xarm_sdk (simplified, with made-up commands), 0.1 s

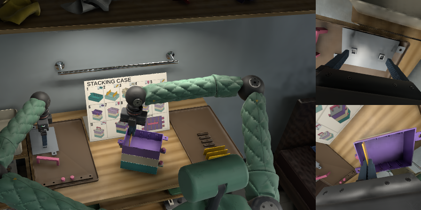R 630 114 185, 0 0 -100, -43 -90 0, 2. L 831 488 47, 0 0 -100, 100 3 0, 109. Camera -627 538 1455, 71 -30 -64, -30 -95 11
right.set_servo_cartesian([629.7, 113.6, 185.3, 180.0, 0.1, -25.5])
right.set_gripper_position(14)
left.set_servo_cartesian([830.8, 488.4, 46.6, -179.8, 0.1, 91.6])
left.set_gripper_position(843)

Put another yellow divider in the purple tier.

right.set_servo_cartesian([629.5, 113.1, 180.8, 180.0, 0.1, -25.6])
right.set_gripper_position(0)
left.set_servo_cartesian([830.8, 488.4, 46.5, -179.9, 0.1, 91.6])
